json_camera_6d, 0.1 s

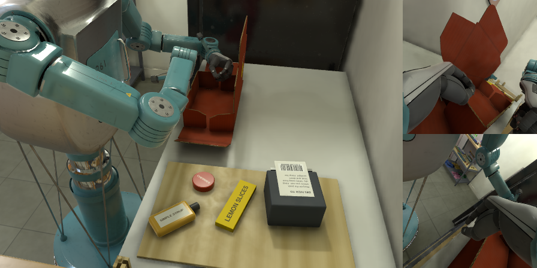R -83 -116 1148, 0 78 63, -19 -62 76, 2, tips 15 34 124, 16 59 125, 6 44 75. L 48 -202 1208, -38 71 -59, -90 -14 41, 0, tips 17 -50 117, 19 -57 123, 5 -55 121. Base. Camera 675, -1 -78 -63
{"right": {"position": [-0.083, -0.116, 1.148], "rotation": [-0.982, 0.120, -0.142, -0.186, -0.620, 0.762], "gripper": 0.002, "thumb": [0.015, 0.034, 0.124], "index": [0.016, 0.059, 0.125], "middle": [0.006, 0.044, 0.075]}, "left": {"position": [0.048, -0.202, 1.208], "rotation": [-0.209, -0.687, -0.696, -0.901, -0.142, 0.411], "gripper": 0.000, "thumb": [0.017, -0.050, 0.117], "index": [0.019, -0.057, 0.123], "middle": [0.005, -0.055, 0.121]}, "base": [0.000, 0.000, 0.000]}

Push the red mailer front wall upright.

{"right": {"position": [-0.083, -0.116, 1.148], "rotation": [-0.982, 0.120, -0.143, -0.186, -0.620, 0.762], "gripper": 0.003, "thumb": [0.015, 0.034, 0.124], "index": [0.016, 0.059, 0.125], "middle": [0.006, 0.044, 0.074]}, "left": {"position": [0.047, -0.198, 1.210], "rotation": [-0.189, -0.692, -0.696, -0.903, -0.156, 0.400], "gripper": 0.000, "thumb": [0.017, -0.054, 0.117], "index": [0.020, -0.047, 0.120], "middle": [0.005, -0.053, 0.122]}, "base": [0.000, 0.000, 0.000]}
